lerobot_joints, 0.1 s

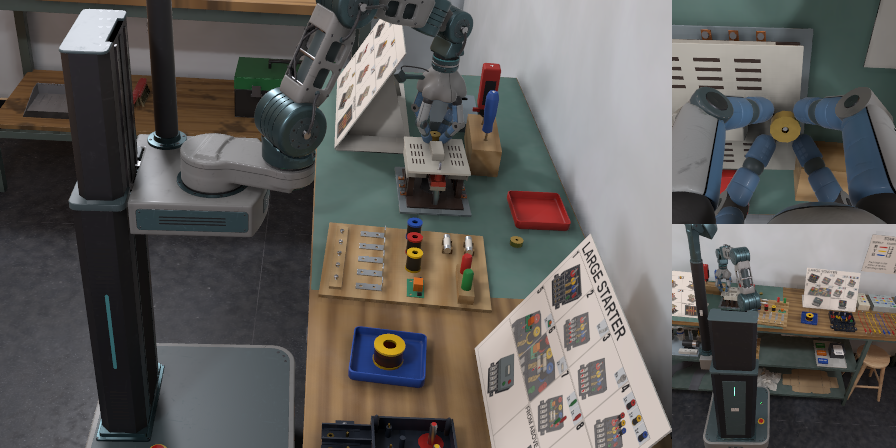R joints 16 -47 19 97 0 65 -13, 553 155 124, -1 0 -100, 71 70 -1, 32, tips 0 -26 158, 25 0 157, 0 25 157, -25 0 157. Torso joints 579. Base. Camera 216 -1570 1017, 6 83 -55, 100 -3 6
{"j1.pos": 15.8, "j2.pos": -46.8, "j3.pos": 18.9, "j4.pos": 96.9, "j5.pos": -0.2, "j6.pos": 65.0, "j7.pos": -13.3, "grip.pos": 20, "thumb_x.pos": 0.0, "thumb_y.pos": -25.9, "thumb_z.pos": 157.7, "index_x.pos": 25.1, "index_y.pos": 0.0, "index_z.pos": 157.0, "middle_x.pos": 0.0, "middle_y.pos": 24.9, "middle_z.pos": 157.3, "ring_x.pos": -24.9, "ring_y.pos": 0.0, "ring_z.pos": 157.0, "t1.pos": 579.0, "forward.pos": 0.0, "left.pos": 0.0, "turn_left.pos": 0.0}

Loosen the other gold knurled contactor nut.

{"j1.pos": 12.8, "j2.pos": -43.1, "j3.pos": 17.6, "j4.pos": 98.7, "j5.pos": 0.2, "j6.pos": 64.2, "j7.pos": 12.6, "grip.pos": 20, "thumb_x.pos": 0.0, "thumb_y.pos": -25.9, "thumb_z.pos": 156.7, "index_x.pos": 24.6, "index_y.pos": 0.0, "index_z.pos": 157.0, "middle_x.pos": 0.0, "middle_y.pos": 24.8, "middle_z.pos": 157.2, "ring_x.pos": -25.0, "ring_y.pos": 0.0, "ring_z.pos": 156.9, "t1.pos": 579.0, "forward.pos": 0.1, "left.pos": 0.0, "turn_left.pos": 0.0}
